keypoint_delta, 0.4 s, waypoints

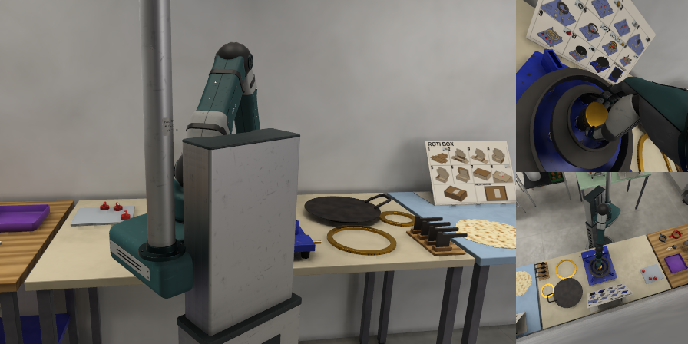R 4 533 1534, 0 100 0, 27 0 96, 49, tips 15 13 124, 24 77 126, 6 77 125. Base. Camera 1464, 1 26 97, 100 -3 0

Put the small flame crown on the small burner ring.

R500507500504500514496500486t501517498i499491499m500492498 B500500500
